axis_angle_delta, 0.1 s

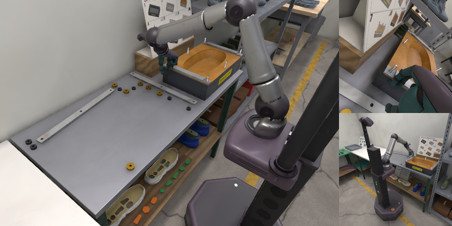R 590 -67 934, 0 -2 -100, 1 -100 2, 40, tips 15 19 124, 24 74 125, 6 74 125, -10 40 66, -21 39 59. Base. Camera 0 777 1509, 42 -65 -64, -81 -59 7

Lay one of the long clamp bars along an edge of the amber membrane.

position: 1.0 1.3 -4.2; rotation: 0.94 -0.21 0.28 0.2; gripper: 4.0; thumb: 0.0 0.0 0.0; index: 0.0 0.0 0.0; middle: 0.0 0.1 0.0; ring: 0.0 0.0 0.0; little: 0.1 0.0 -0.1
base: 0.0 0.0 0.0
